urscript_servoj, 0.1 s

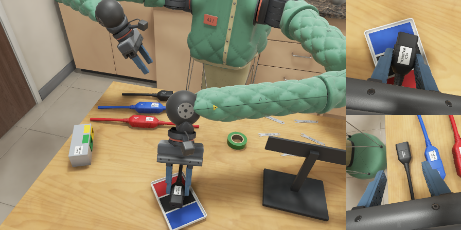R joints 107 58 -97 125 -58 68 -45, 585 -140 1018, -15 49 -86, 96 29 0, 59. L joints 92 34 -93 93 58 -81 80, 948 137 923, 53 16 -83, 30 -95 0, 35. Torso joints 551. Camera 1302 280 1517, -68 -30 -67, -41 91 0
servoj([1.8682, 1.0186, -1.6984, 2.1873, -1.0067, 1.1798, -0.7824]) # right
rq_move(118) # right
servoj([1.6099, 0.5910, -1.6183, 1.6240, 1.0207, -1.4137, 1.3909]) # left
rq_move(174) # left
set_torso([0.551])

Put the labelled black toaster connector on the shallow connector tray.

servoj([1.5875, 0.5890, -1.6220, 1.6237, 0.9997, -1.4018, 1.4006]) # left
rq_move(254) # left
